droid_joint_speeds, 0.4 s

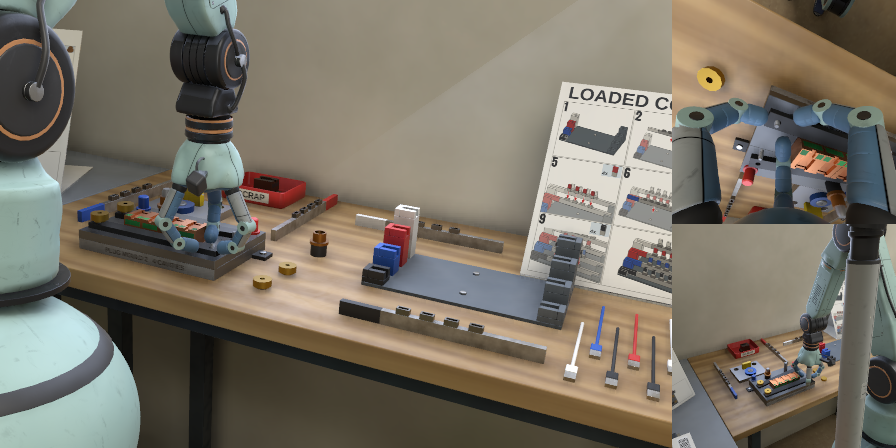R joints 3 19 136 1 18 -86, 323 -17 33, 1 0 -100, 13 99 0, 31, tips 0 -26 131, 19 9 132, -21 11 131. Torso joints 286. Base. Camera -483 -500 381, 89 34 -31, 37 -92 7

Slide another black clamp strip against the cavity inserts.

[-0.01, -0.01, -0.37, 0.00, 0.40, -0.44, 0.76, 0.000, 0.002, 0.003, 0.009, 0.008, 0.001, 0.001, -0.001, 0.003, 0.000, 0.000, 0.000, 0.000]
